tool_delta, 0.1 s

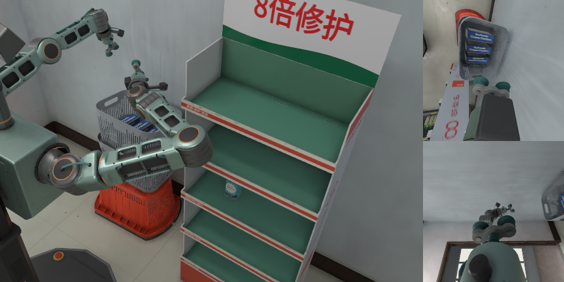R -228 800 1319, -15 0 99, 24 97 4, 40. L -409 951 1718, 17 95 28, 51 -32 80, 40. Camera 1991, 3 65 76, 100 -5 0

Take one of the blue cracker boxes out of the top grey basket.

R496519500 L500494518
